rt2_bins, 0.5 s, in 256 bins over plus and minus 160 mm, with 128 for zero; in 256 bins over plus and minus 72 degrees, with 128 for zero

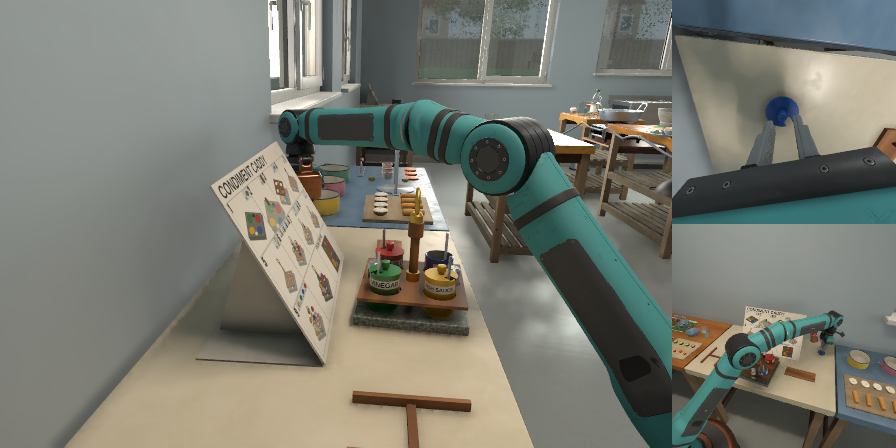R 829 -532 56, -4 8 -100, -91 -42 1, 26. Camera 503 576 408, 20 -93 -31, -98 -21 1

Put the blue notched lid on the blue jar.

0 129 129 115 128 128 130 194
